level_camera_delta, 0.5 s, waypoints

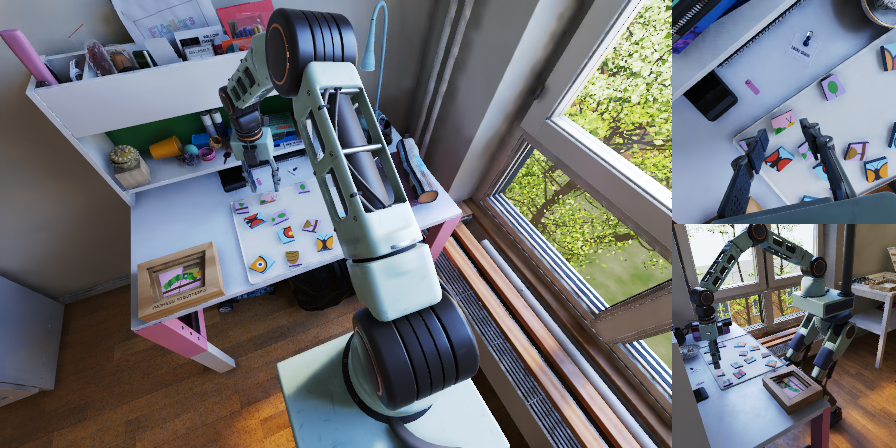R -214 654 602, 0 100 -1, 100 0 4, 57. Base. Head -22 55. Camera 728, 0 82 57, 100 0 0

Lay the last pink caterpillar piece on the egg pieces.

R499545500502499501500 B500500500
